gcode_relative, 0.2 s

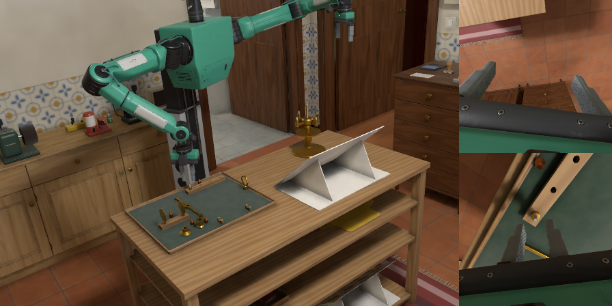R 294 -485 77, 1 0 -100, 91 41 1, 30. L 623 418 484, 0 0 -100, -77 64 1, 110. Base. Camera 1444 -1738 902, -54 74 -40, 83 55 -10

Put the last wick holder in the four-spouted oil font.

T1 G91 G1 X-1.2 Y1.1 Z-21.7
